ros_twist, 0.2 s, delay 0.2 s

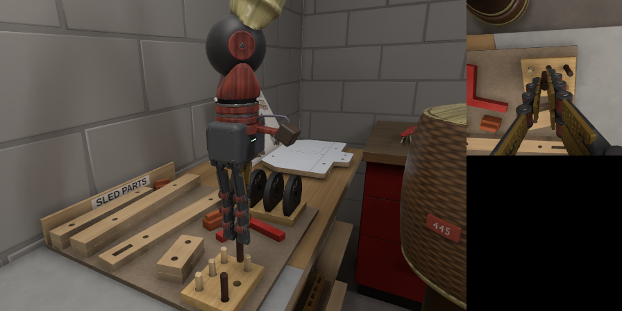R 556 -87 133, 1 0 -100, 76 64 0, 9. Base. Camera 707 321 390, -32 -90 -29, -94 34 -3

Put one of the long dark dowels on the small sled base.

twist: {linear: {x: -0.196, y: -0.116, z: 0.006}, angular: {x: 0.00, y: 0.00, z: 0.00}}
gripper: {position: 0.000}
cmd_vel: {linear: {x: 0.000, y: 0.000}, angular: {z: 0.00}}
